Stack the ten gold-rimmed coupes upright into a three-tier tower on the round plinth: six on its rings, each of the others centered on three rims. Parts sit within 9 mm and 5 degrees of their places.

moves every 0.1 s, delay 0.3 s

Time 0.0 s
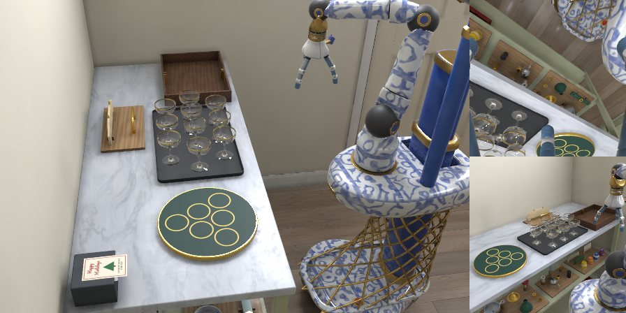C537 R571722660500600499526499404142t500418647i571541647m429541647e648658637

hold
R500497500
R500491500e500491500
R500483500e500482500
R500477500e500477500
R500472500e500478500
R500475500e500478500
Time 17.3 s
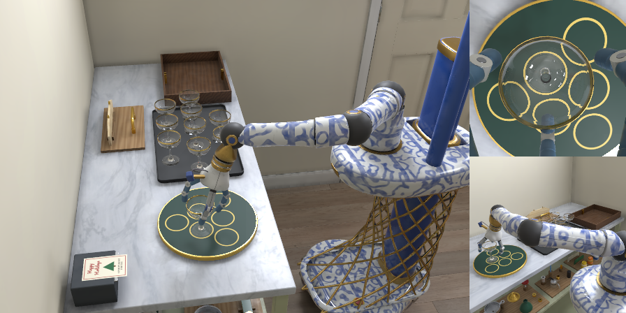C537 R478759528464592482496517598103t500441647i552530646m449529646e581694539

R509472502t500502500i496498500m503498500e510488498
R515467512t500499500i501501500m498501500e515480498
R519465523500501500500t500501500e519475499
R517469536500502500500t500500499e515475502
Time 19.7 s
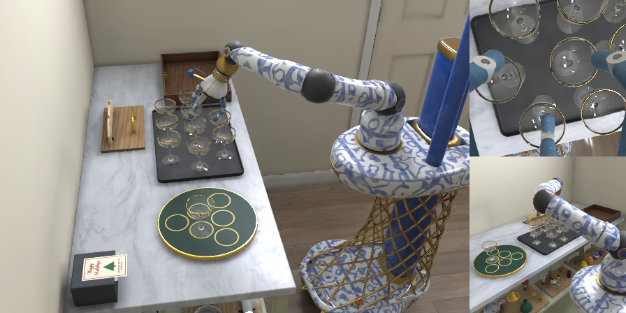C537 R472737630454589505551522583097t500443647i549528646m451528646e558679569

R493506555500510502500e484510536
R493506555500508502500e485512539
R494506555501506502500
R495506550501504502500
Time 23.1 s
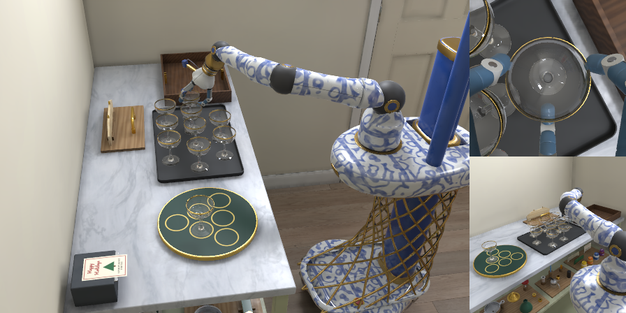C537 R460759687453586517570525567076t500450647i544526647m468518647e541698614

Rt500513498i484491498m509495495
Ri486490498m511494496
Rt500510499
Rt500509499
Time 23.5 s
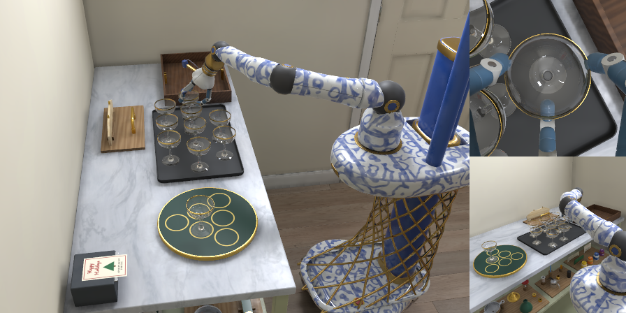C537 R460759687453587517570525567073t500450647i543526647m471516647e541698614

Rm510495497
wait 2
R500494500
R500486500
R501474500
R503463499e502486500
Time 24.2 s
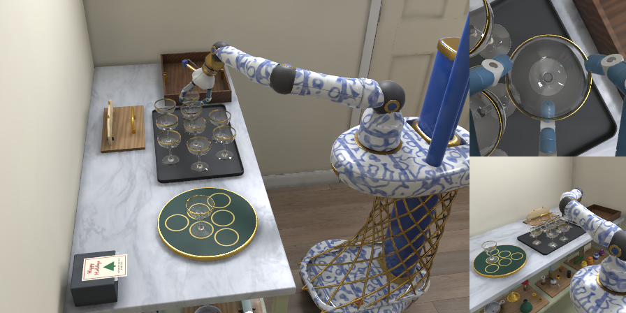C537 R460759687453587517570525567071t500452646i543526647m472516646e541698614

R504453499
R505449497500499500500
R504452490500497500500
R503461480500496500500
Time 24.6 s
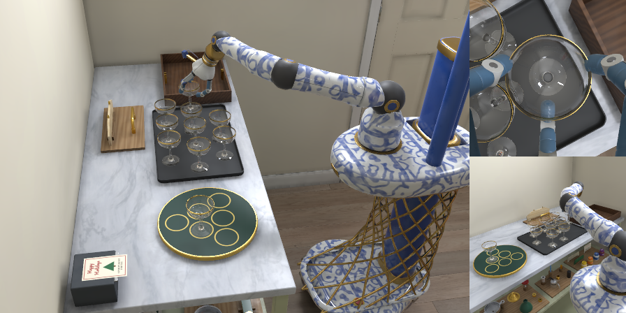C537 R460747687453586517570525567071t500452646i543526647m472516646e542694613

R501474464500494500500e505486474
R500484452500493500500
R499493445500492500500
R499497444500491499500e509492461
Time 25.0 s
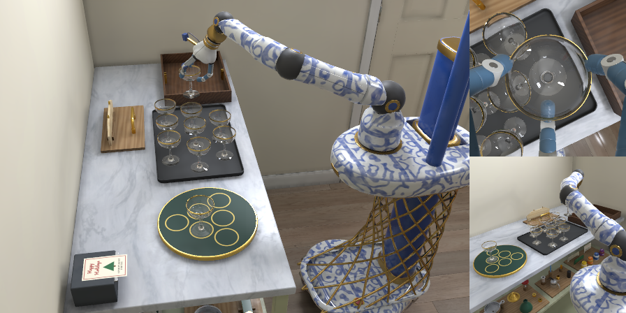C537 R462729681452586515567525570071t500452646i543526647m472516646e544684611

R499500444500491499500i487489498m510496497e509496463
R499500443499491500500e511497463
R499500443500491500500
R500499443500491500500
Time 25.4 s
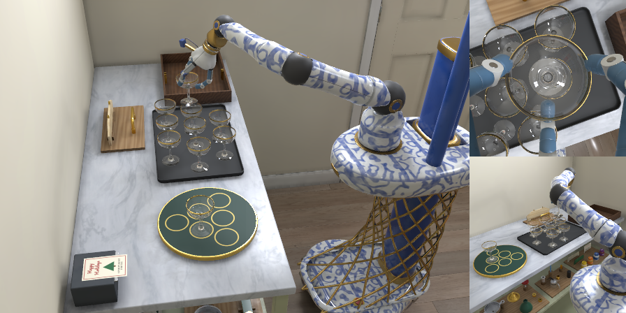C537 R461726658450586510558525578071t500452646i543526647m472516646e547679595

R499500443500491499500
R499500443500491500500e513498473
R499499444500491500500e513501474
R499499443499491500500e514501475
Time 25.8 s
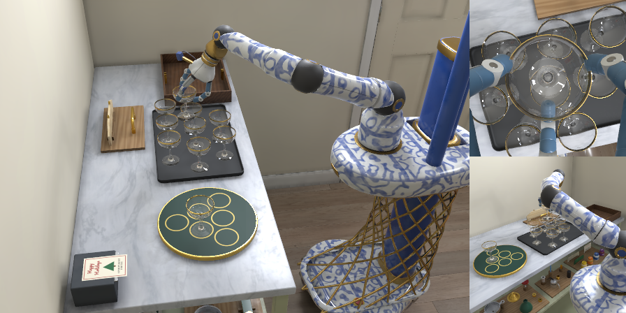C537 R461726634449586503547525585071t500452646i543526647m472517646e553677580

R499500444499491500500e514501478
R499500444500491500500e514501479
R499500444500491500500e513502481
R499499443500491500500e512502483
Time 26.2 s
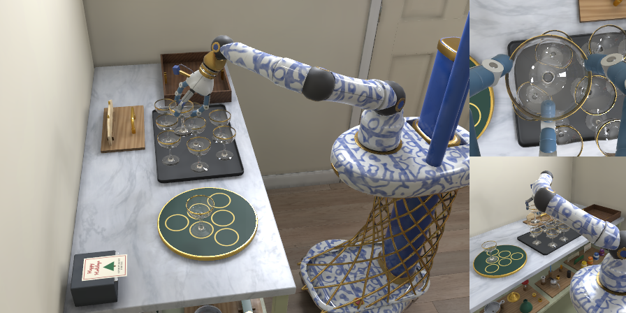C537 R460726610449586496536525590071t500452646i543526647m472517646e559677569

R499499443499491500500e511503485
R499500444499491500500e510503487
R499500444499491500500e509505488
R499499444500491501500
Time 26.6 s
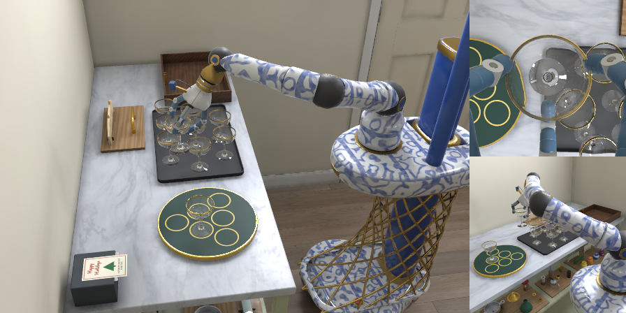C537 R459726586450586490524525594071t500452646i543526647m472517646e564678560

R499499444500491501500
R499502445500491501500
R498509449499493500500e500512494
R498518454499495500500e498517493
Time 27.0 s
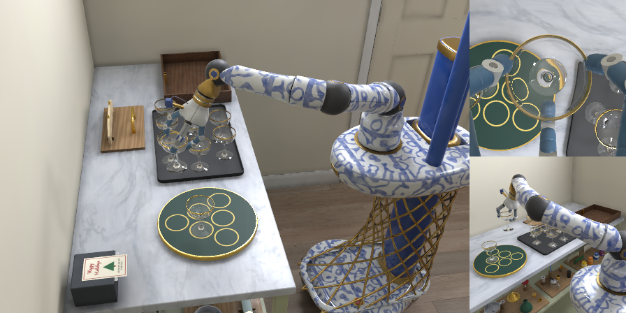C537 R459726562451586484512525596071t500452646i543526647m472517646e568680555

R497529466499497500500e499519493
R497538480499498501500e500520492
R497542490e498520493
R498540495e498519494
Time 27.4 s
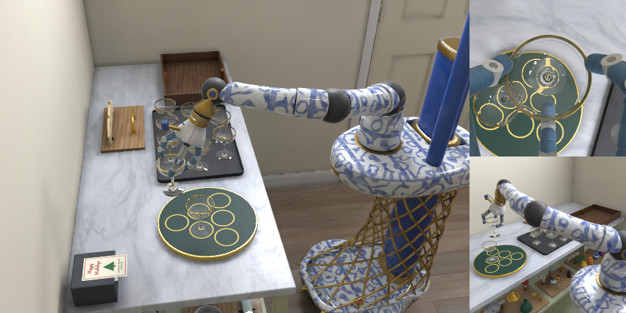C537 R458732541453586480503525597071t500452646i543526647m472517646e568685552

R499529497
R499518499
R500508500
hold
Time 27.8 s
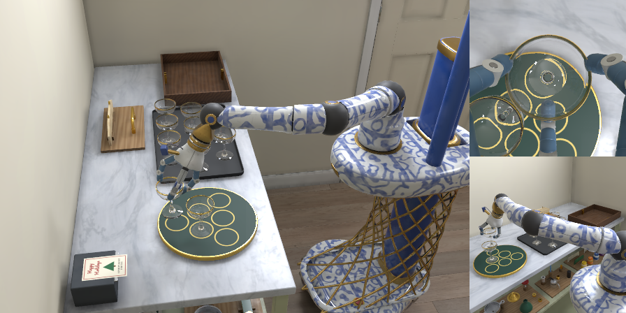C537 R456749537453586478502525597071t500452646i543526647m472517646e567693550

hold
hold
R502501500
R505503498
R507507497m509496498
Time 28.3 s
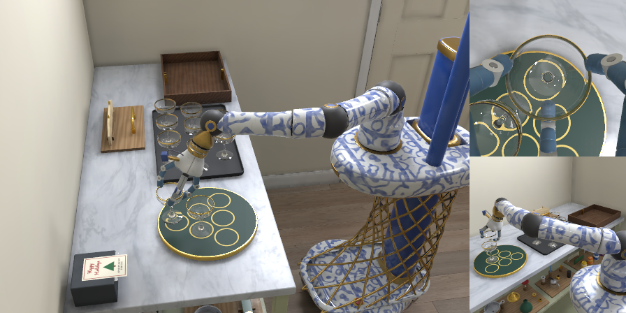C537 R456752537453585478502525597071t500452646i543526647m472517646e567695549

R507509497
R505509499
R502506500
R500503501
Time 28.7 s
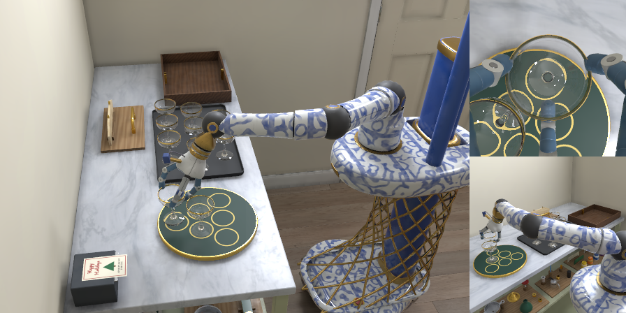C537 R458754536453585478502526597071t500452646i543526647m472517646e569696547

hold
R500500500
hold
Rt500507499i490493498m507497498
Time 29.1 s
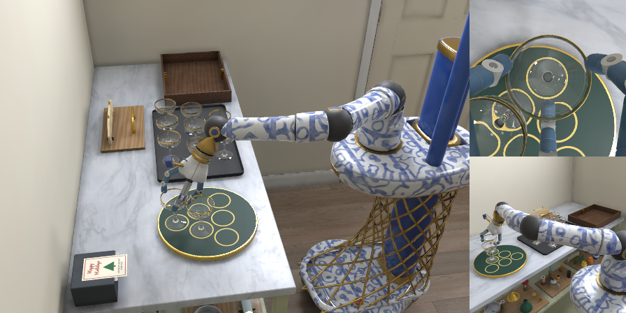C537 R459756536453585478502526597071t500452646i543525647m472517646e570696546

Rt500502500i497497500m502499500
Rt500499500i501500500m499500500
Rt500499500i501500500m499501500
Rt500498500i501501500m498501500
Rt500498500i502501500m498501500
Rt500495500i505503500m494504500
Rt500492500i508504500m485508500
Rt500494500i505502500m483510500
Rt500499500i501500500
Ri498499500m493504500
Ri497498500
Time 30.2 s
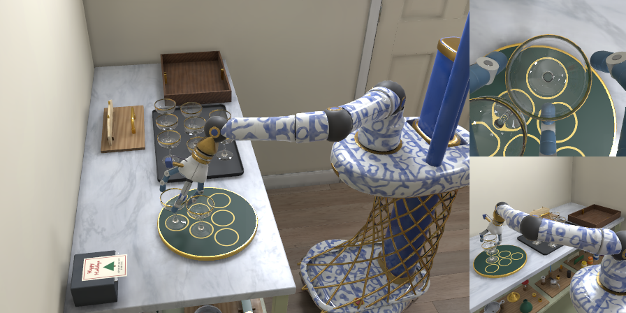C537 R459756536453585478502525597086t500445647i549529647m465521647e570696546

Ri498499500
hold
hold
R503495501
R506490503
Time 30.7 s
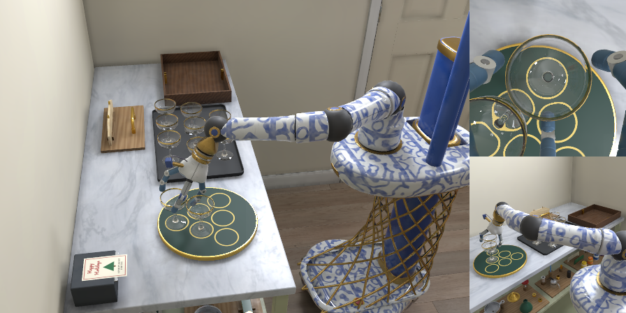C537 R459756536453585478502525597097t500444646i549529647m452528647e570696546

R511481506e510488495
R515474510e514483494
R517472522500500499500e513479497
R517475534501501498500e510479500
R513482546501506497500e504484503
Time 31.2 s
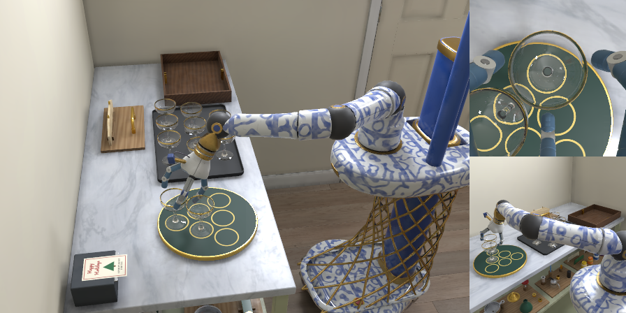C537 R461752537452585478502526597097t500444646i549529647m452528647e572693545

R509489553502511495500
R506496557503514494500
R505499558502515493500e487497511
R505501558502515493500e485500512
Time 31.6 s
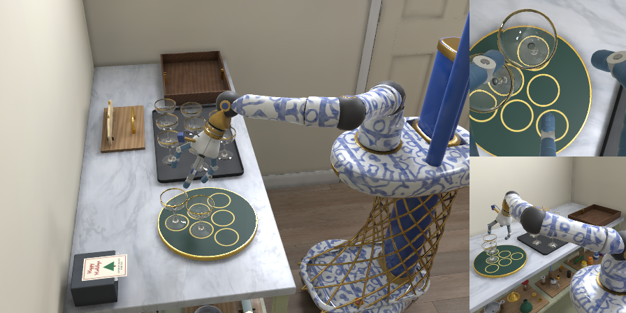C537 R468742550453586480505525597097t500444646i549529647m452528647e577685545

R506503557502515493500e484501513
R508504557502515493500e483500515
R509504555501514493500e484501515
R509505550501509495500e485500515
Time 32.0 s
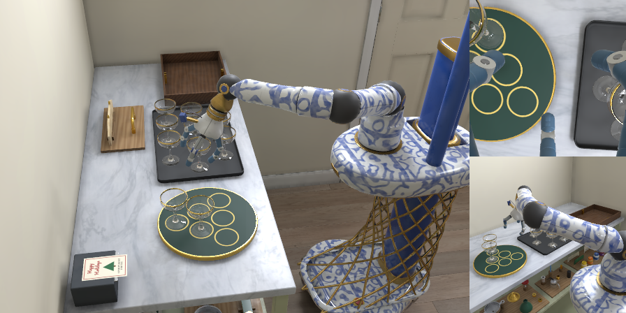C537 R471742574458590491527522594097t500444646i549529647m452528647e573683549

R509505543500504498500e488499513
R507503531500502499500
R505502519
R502501509
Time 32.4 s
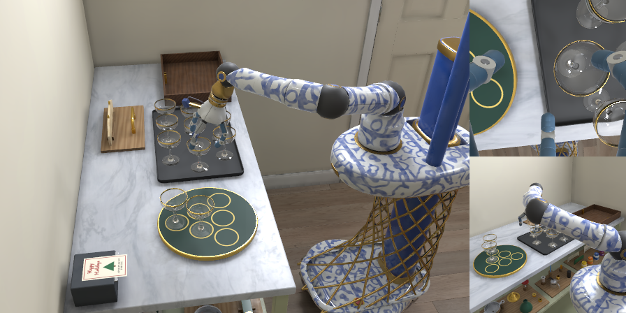C537 R475744597465594499545518587097t500444646i549529647m452528647e566683555

hold
hold
hold
R500503500
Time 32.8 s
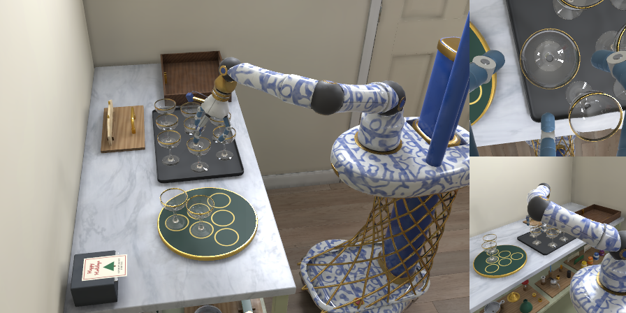C537 R477745606466594499547517587097t500444646i549529647m452528647e564682558

R499508501
R498515501
R497520501
R496523501
R495522501e494514500
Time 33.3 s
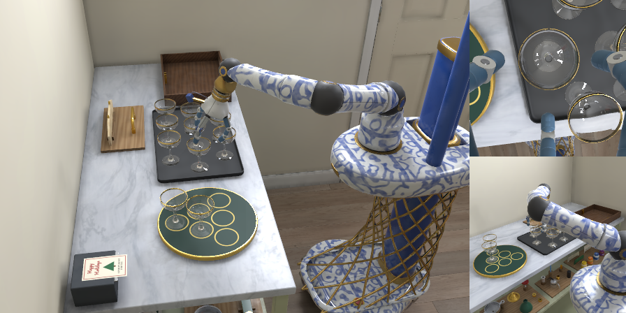C537 R477746606466594500547517587097t500444646i549529647m452528647e564683558

R495516500
R497510500
R499505500
hold
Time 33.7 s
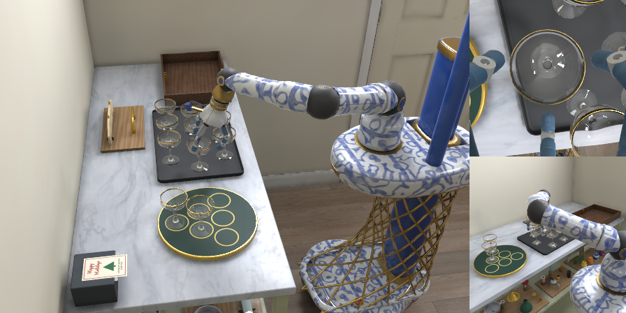C537 R475755607466594500547517587097t500444646i549529647m452528647e561687559

R500500500
hold
Rt500502500i498499500m502499500
Rt500508500i493496500m507496500
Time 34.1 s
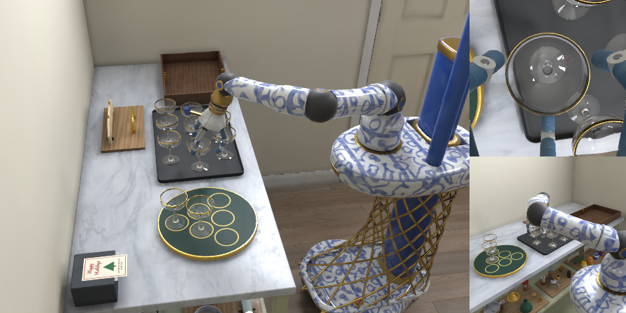C537 R474758606466594500547517587097t500444646i549529647m452528647e560689559

Rt500511500i490494500m510494500
Rt500509500i490494500m510494500
Rt500498500i501500500m510494500
Rm510494500
Rm511494500
Rm511493500
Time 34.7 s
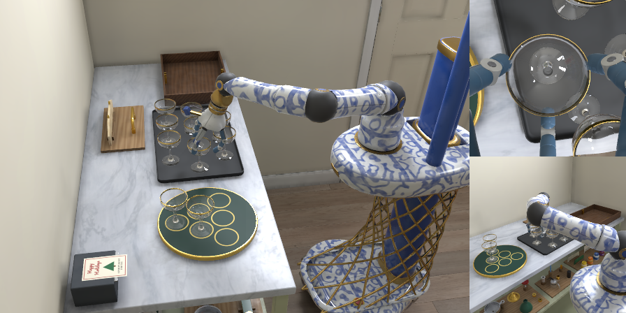C537 R474758606466594500547517587081t500451647i543526647m460523647e560689559

Rt500503500i497498500m502499499
Rt500508499i491495499m504497497
Rt500512499i486492498m508495496
Ri486491498m510494496
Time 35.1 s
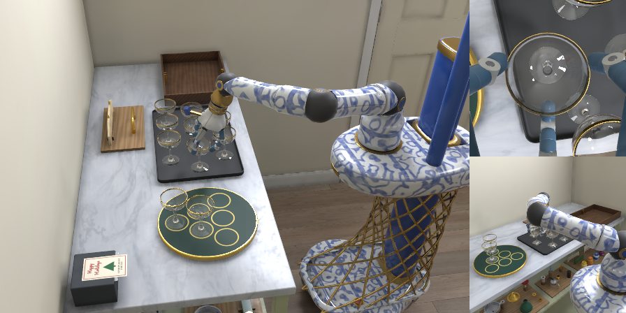C537 R474758607466594500547517587075t500448647i545526647m472516647e560689559

hold
Ri488491498
hold
hold
R500494500
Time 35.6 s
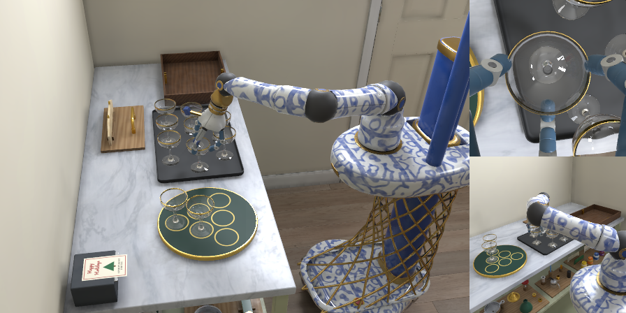C537 R474758606466594500547517587071t500451646i542526646m473516646e560689559

R500486500
R501473500
R502462499500499500500e506484501
R504456496500494500500e507482502
R505455492500489500500
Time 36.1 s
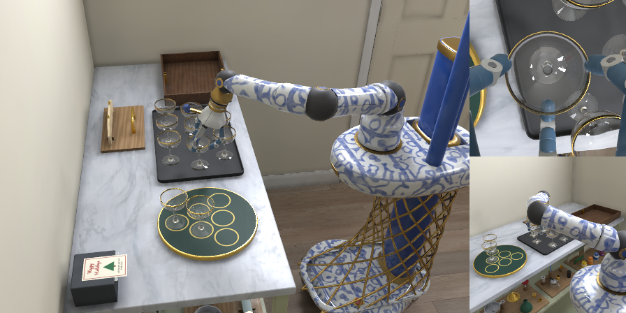C537 R474754606466594500547517587071t500451646i542526646m473516646e561688559

R505461488500485500500i488490498m510496497
R504469484500482500500
R504476480500481500500
R504481476500481500500
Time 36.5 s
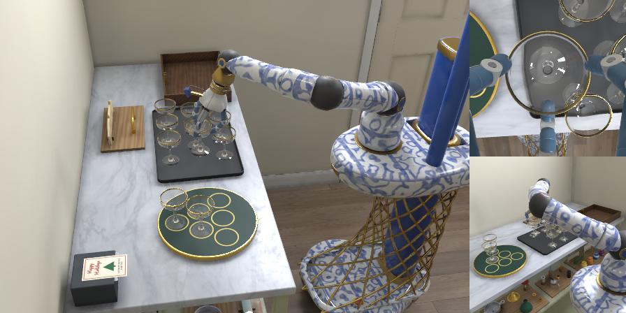C537 R476737604466594496537517591071t500451646i542526646m473516646e564679560

R504486472500481500500e506492499
R503490470499480500500e505495498
R503494468499480500500
R503497469499481500500
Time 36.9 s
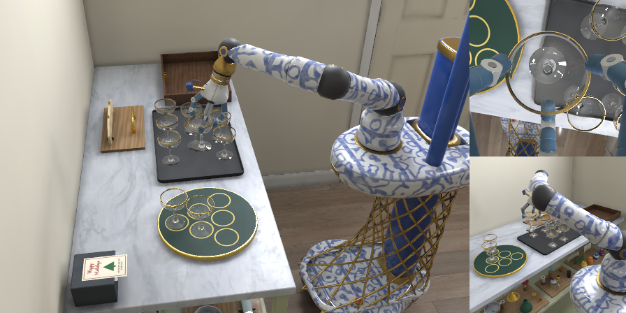C537 R478727595468594488511517598071t500451646i542525646m473516646e567672561

R503499468500481500500
R502501468500480500500
R502504469499481500500e499504499
R501508470499481500500
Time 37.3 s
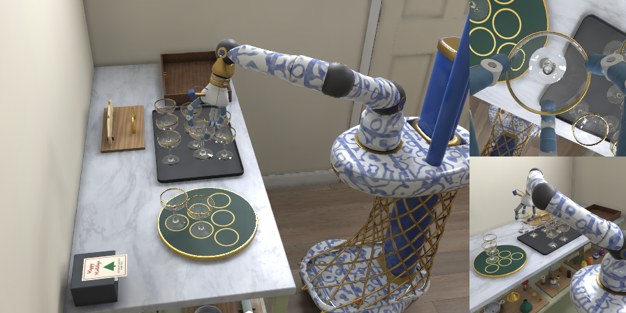C537 R479725581473594479483517597071t500451646i542525646m473516646e569670560

R500512471499480500500i488491498m508496498
R499516472499481500500
R497525473499484500500
R494534474499487500500e490520496
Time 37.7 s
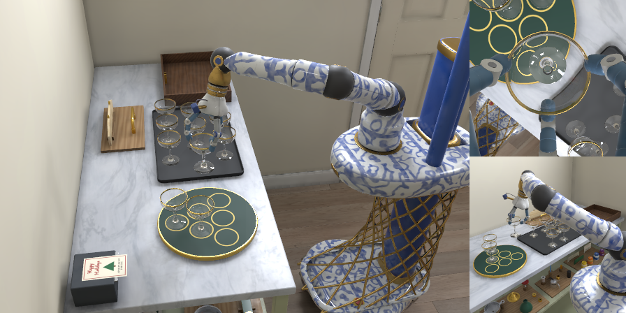C537 R479728568480594472456517588071t500451646i542525646m473516646e570671560

R493538480e491523494
R493537487500498500500
R495529493
R497517497
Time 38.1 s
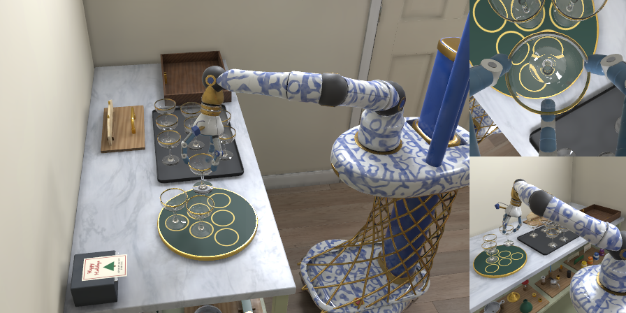C537 R478740556487594468438518577071t500451646i542526646m473516646e566677559

R499508500499500501500
hold
hold
hold
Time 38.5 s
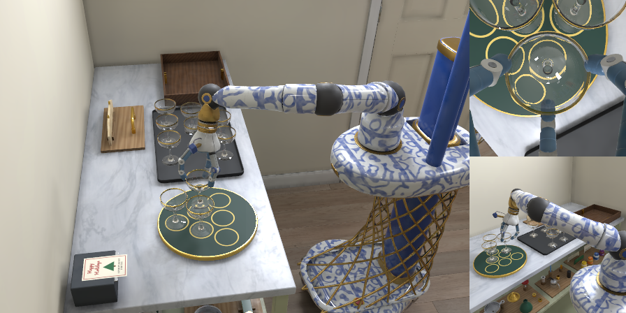C537 R476750554487594468438518576071t500451646i542526646m473516646e563683558

R499501497
R497504495
R496507493
R497509494
R499509496
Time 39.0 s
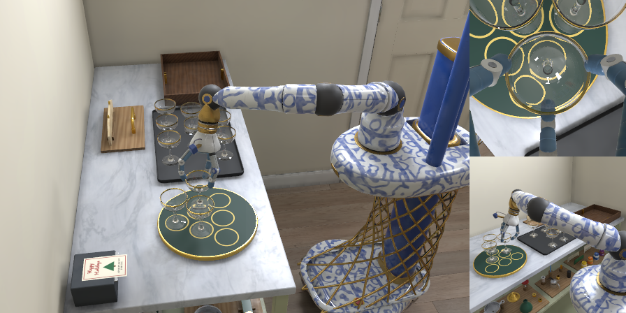C537 R476751553487594467438518576071t500451646i542526646m473516646e563683558

R500507498
hold
R500500500
hold
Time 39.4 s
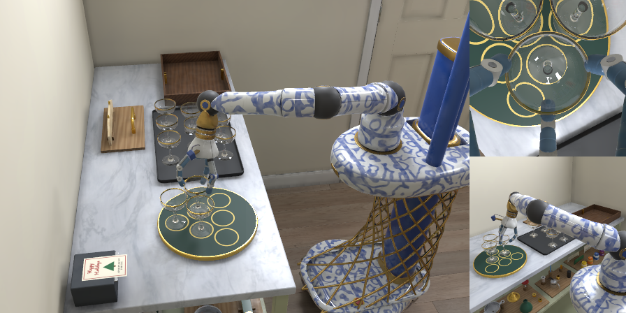C537 R474755551487594467438518576071t500451646i542526646m473516646e562686558

hold
R500500500t500505499i494496499m504498499
Rt500501500i500500501m501500500
Rt500499500i501500500m499501500
Rt500498500i501500500m498501500
Rt500498500i501501500m498501500
Rt500497500i502501500m497501500
Rt500492500i507503500m489506500
Rm483509500
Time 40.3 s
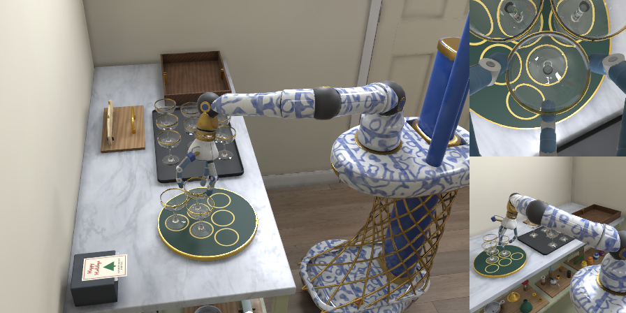C537 R474755551486594467438518576075t500448646i544527647m472517646e562686558

Rt500497500i504501500m483509500
Rt500501500i500499500m489506500
Rt500502500
Rt500502500
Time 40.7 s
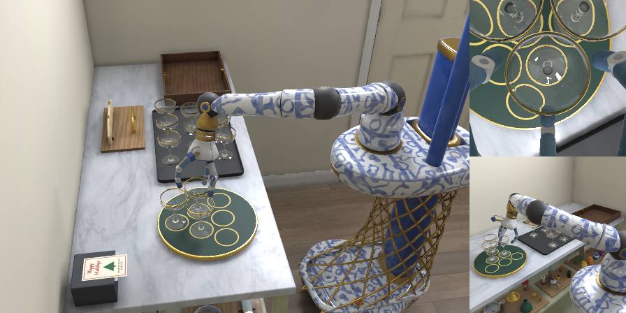C537 R474755551486594467438518576093t500441646i550529647m459524646e562686558

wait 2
R501495503
R502489505
R503479508e503491501
R505472512e504487502
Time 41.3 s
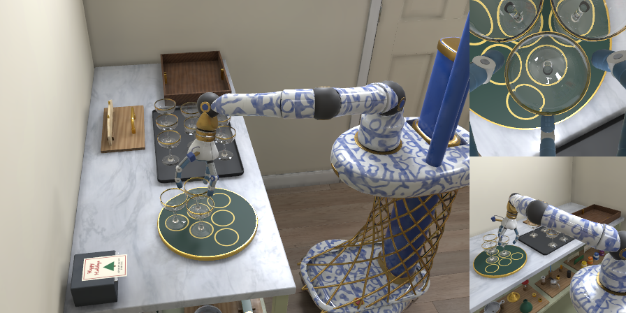C537 R474755551487594467438518576097t500443646i550528647m452528646e562686558

R507466523500501500500e505480506
R509466533500502500500e505479508
R509473540501508499500
R509483541501514499500
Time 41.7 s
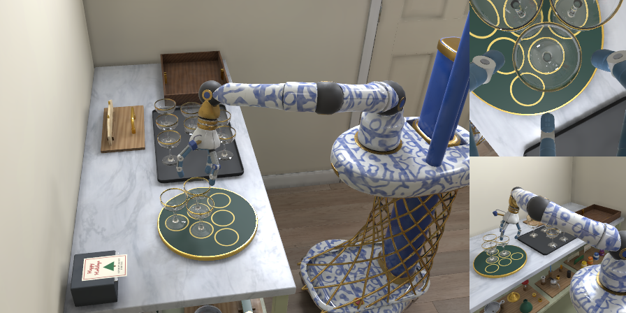C537 R476746555486593467438517576097t500443646i550528647m452528646e564682558

R508490540500517499500
R508495537500518500500e505493499
R507499535501519499500
R506501534501519499500
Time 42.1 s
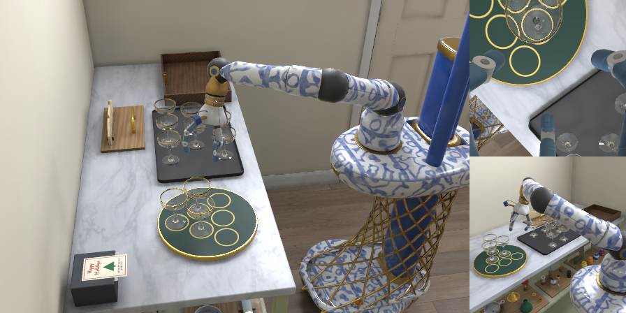C537 R480736573481593470452518586097t500443646i550528647m452528646e567672561

R506502535501519500500
R506503535501519500500e501501498
R506503533501519499500e499503499
R506504534501520499500e498503500
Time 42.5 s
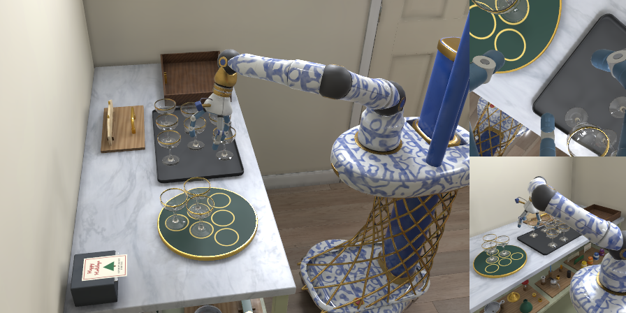C537 R483736588474594476477518596097t500443646i550528647m452528646e568671561

R506505535501520500500e497503501
R507505535501519500500e496504501
R506505534500519500500e495505502
R506504533500519500500e494505503
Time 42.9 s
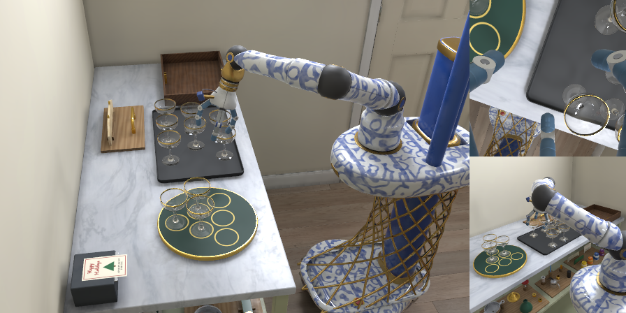C537 R485737601469594484501518598097t500443646i550528647m452528646e568671561

R506504533501519500500e494505504
R507505534501519499500e493506504
R506505533500518499500e491507505
R506505535500519500500e490507507
